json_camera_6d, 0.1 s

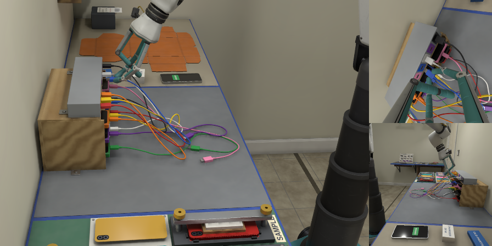R -194 -129 1324, -56 74 37, 83 46 33, 39, tips 0 53 154, 13 3 199, -12 2 199. Base. Camera 1596, 5 -86 -50
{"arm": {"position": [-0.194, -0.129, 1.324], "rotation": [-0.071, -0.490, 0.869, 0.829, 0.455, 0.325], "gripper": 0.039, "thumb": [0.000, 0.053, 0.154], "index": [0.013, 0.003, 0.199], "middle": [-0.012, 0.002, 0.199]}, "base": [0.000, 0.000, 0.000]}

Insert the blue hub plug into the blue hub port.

{"arm": {"position": [-0.196, -0.130, 1.324], "rotation": [-0.095, -0.525, 0.846, 0.816, 0.445, 0.368], "gripper": 0.024, "thumb": [0.000, 0.053, 0.154], "index": [-0.004, 0.001, 0.194], "middle": [0.005, 0.001, 0.193]}, "base": [0.000, 0.000, 0.000]}
